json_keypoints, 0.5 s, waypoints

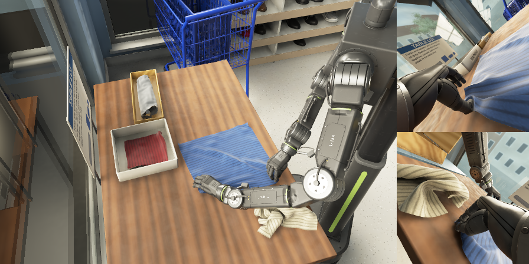R 202 280 818, 0 29 -96, 46 85 26, 0, tips 12 31 105, 16 41 105, 3 40 106, -10 38 102, -23 40 92. L 443 431 824, 48 -13 -87, -83 23 -50, 41, tips 14 -13 103, 18 -67 105, 3 -66 105, -10 -67 102, -23 -69 92. Base. Camera 133 1060 1906, 31 -60 -74, -90 -43 -3
{"right": {"points": [201.5, 245.1, 932.4, 197.0, 271.7, 815.1, 206.2, 288.7, 820.3], "thumb": [11.6, 30.7, 105.0], "index": [16.4, 40.5, 104.9], "middle": [2.7, 39.8, 106.4], "ring": [-10.3, 38.1, 102.5], "little": [-23.3, 39.9, 92.0]}, "left": {"points": [385.4, 446.7, 927.4, 418.0, 437.8, 808.4, 468.6, 423.9, 838.7], "thumb": [13.7, -13.3, 102.5], "index": [17.9, -66.5, 105.2], "middle": [3.2, -66.4, 105.4], "ring": [-10.5, -67.0, 102.0], "little": [-23.4, -68.5, 91.6]}, "base": [0.0, 0.0, 0.000]}

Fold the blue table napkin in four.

{"right": {"points": [202.1, 245.8, 932.0, 197.4, 272.1, 814.5, 206.7, 289.5, 819.8], "thumb": [15.0, 53.4, 95.5], "index": [16.3, 28.3, 99.8], "middle": [4.3, 31.6, 102.0], "ring": [-10.3, 38.6, 102.1], "little": [-23.2, 40.3, 91.8]}, "left": {"points": [382.1, 456.8, 942.1, 407.1, 449.4, 819.5, 467.5, 431.1, 854.1], "thumb": [13.1, -2.0, 101.2], "index": [18.0, -66.7, 105.3], "middle": [3.2, -66.3, 105.4], "ring": [-10.4, -67.1, 102.0], "little": [-23.9, -67.9, 91.7]}}
